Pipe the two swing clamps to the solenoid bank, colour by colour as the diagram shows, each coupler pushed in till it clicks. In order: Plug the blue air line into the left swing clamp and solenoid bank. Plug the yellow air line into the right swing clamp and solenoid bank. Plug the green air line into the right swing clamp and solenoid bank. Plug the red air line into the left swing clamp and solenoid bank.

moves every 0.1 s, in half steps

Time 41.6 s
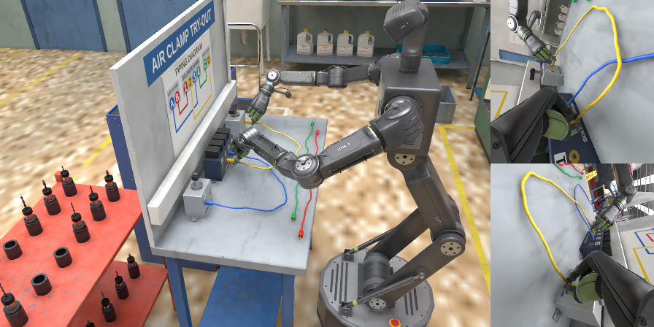C534 R496731692449586506488500401000t517537625i519552626m506544572r490540563l479539557e593684697 L478733610448585512477500403000t516466625i517447626m506457574r490459566l478461560e540687521

R489490499501502502500t501521492i502479491m500500497r500500497l501500497 L487490498t501473490i504523489
Rt501524490i503476489m500500497 L487492498501498502500t502466484i505531483m500500497l501500497
Rt502527488i505473487m500500497r500500497l500500498 Lt502465484i505532482m500500497r500500497l501500497
R488496502t503530486i506471485m500500497r500500497l500500498 L490496501m500500497
Rt503533484i506469482m500500497l500500498 Lm500500497r500500497l500500498
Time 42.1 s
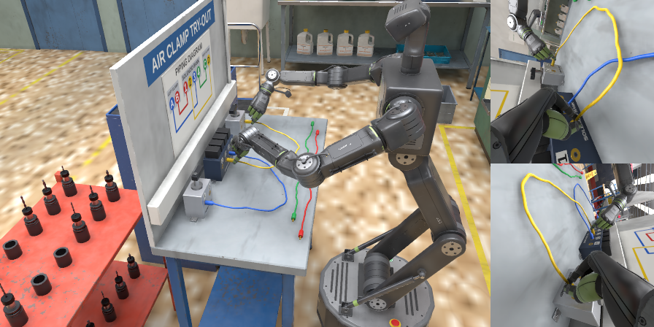C534 R496730692449586507488500401000t516537625i517551625m506544567r490540559l479539554e592684696 L478732609448585512477499403000t517464625i517447626m506457569r490460562l479460556e540686522

Rm500500497r500501497l500501498 Lm500500497r500500497l500500498
Ri506469483m500500497 L487496500501500504500m500500497l500500498
R485496501 L485496501m500500497r500499497l500499498
R482496502501500504500m500501498r499501499l500501499 L482494502
R479494501 L478494503m500500497r500499498l500499498
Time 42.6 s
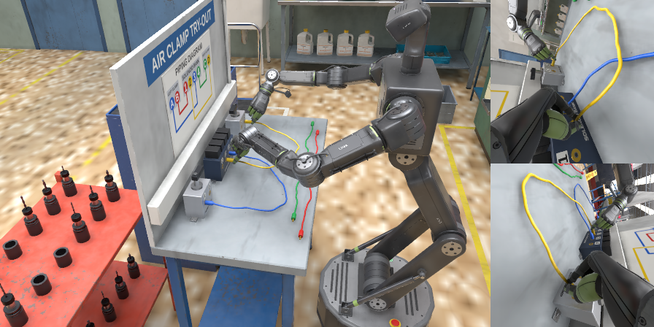C534 R496731692449586507488500401000t516537625i517550625m506544563r490541557l479541552e592684696 L478732610448585512477499403000t517464625i517448626m506457565r490459558l478459553e539686522

R475494502t503533484r499501499l500501499 L473496502501498504500
R474494504501502504500r500502499l500501499 L471496501m500499498r500499498l500499498
R472496505 L468496500502498506500
R472496503
hold
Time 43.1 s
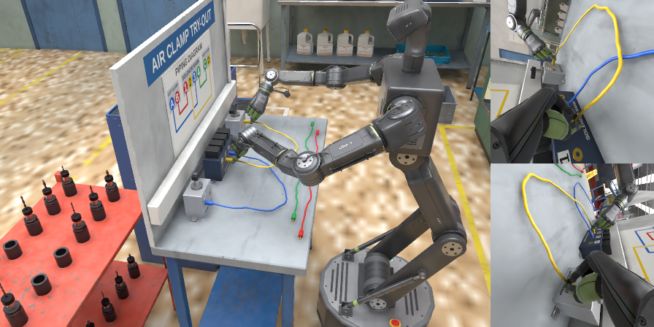C534 R495730692449586507488501401000t516537625i517550625m506545563r490543556l478542550e590683694 L477732610447584511477499403000t517464625i517448626m506456563r490458556l478458551e539686524

hold
R479494501500502506500
L474496498
hold
hold
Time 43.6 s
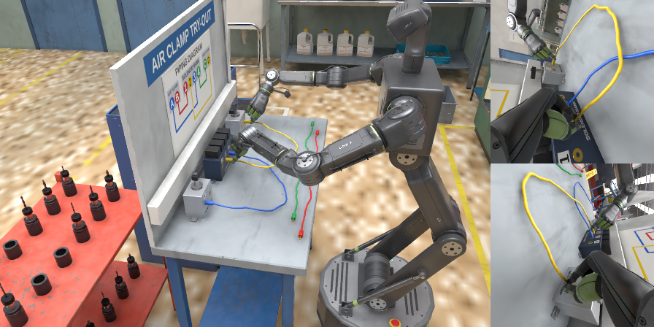C534 R495730692448585507487500401000t516537625i517550625m506545563r490543556l478542550e590684695 L477732610447584511478499403000t517464625i517447626m506456563r490458556l478458551e539686524

R492496496500500500500t503533485 L492496496501500502500t502467484i506531483m500499500r500499500
R506496494499498498500t501523490i503480490m500499502r500499502l500499501 L508496498501502497500t501476490i504521490m500500502r500500501l500501501e499494484
R513496494t500504497i500500498m500500506r500498506l501499503 L514498498t499494496i500502497m500501507r500501506l501502505
R516494491500500500500t499491499i498517501m500499510r500499506l501498507 L517494494500500500500t499508499i499488499m500500507
R520484491501506502500t499489500i498518500m500499509r500498508l501499505 L521482493501496502500t498510500i498486500m500500505l501501507
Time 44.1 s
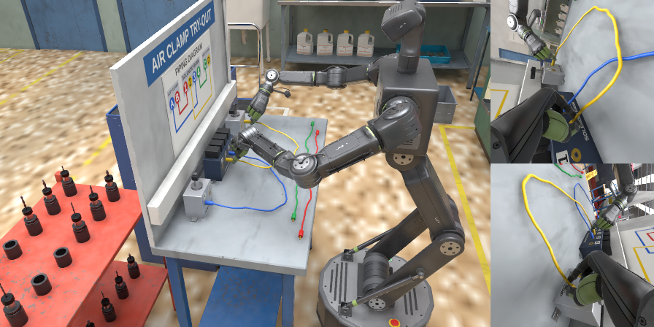C534 R496730691449586507487500401003t515533624i516558625m506544570r490542561l479540555e594684697 L478732610448585512478500403002t516466623i516442625m506456569r490459561l479460555e539685520

R525472494501512502500t500489500i498516499l500499503 L525472487501490502500t498512501i499486500m500500502r500502504
R535462499501522502500t500494501i499506500m500500502l500500502 L529464474498480501500t499506501i499493501m500500502
R544462498500530500500t500499500i499501500 L535462459498470501500t500501500i500499500m500500502r500501503
R551468500500534500500r500500501l500500502e569480538 L538468450500466500500m500500502
R555476501501534502500i500498500 L541476445500466500500m500500502
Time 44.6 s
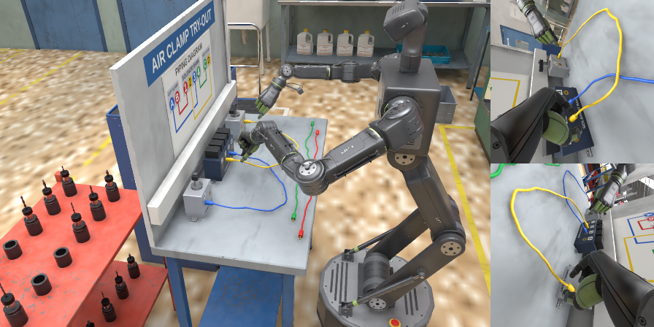C534 R508722693451585521463501407014t515526624i515568625m506543574r490540566l478539558e610682707 L487723600446584499501499400014t515473624i515432625m506456572r490460565l479460559e541684509

R557482500501534502500l500500501 L543484444500466500500m500500502r500499501
R557486500500534500500 L543488444500468500500
R558488502500534500500 L542490442498468501500
R556490503500534500500 L541492440498466501500
R556494503500534500500 L541494440498466501500
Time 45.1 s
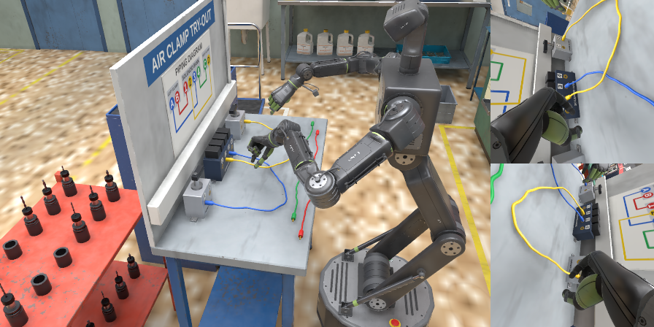C534 R524719694460584536435501424014t515527624i515567625m506543574r490540566l478540559e628674713 L499720584448584482532499405014t515473624i515433625m506456574r490460566l479460559e547687498

R556496503501536502500 L541496440498466501500
R556496503503536501500 L540498443500466500500
R554496503502534499500 L540500443500468500500
R554500505500534500500 L541502440498468501500
R554502505501536502500 L539502441498466501500
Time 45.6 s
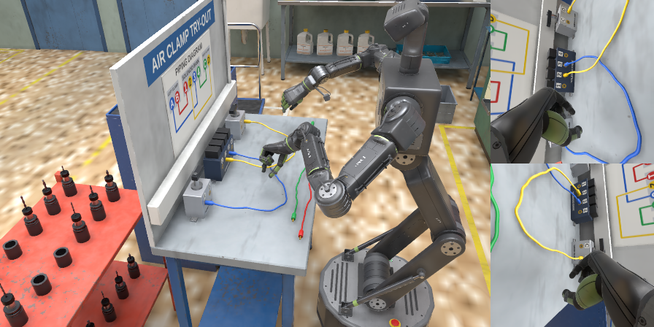C534 R539719696473583548414501449014t515527624i515567625m506543574r490540566l478540559e640666715 L511720568456583467560499420014t515473624i515433625m506456574r490460566l479460559e554690490

R554502505501536502500 L539504441498466501500
R554504505501536502500 L539506441498468501500
R554506505502534499500 L539508441498468501500
R554508505502534499500 L539510441498468501500
R552510506501536502500 L539514441498468501500
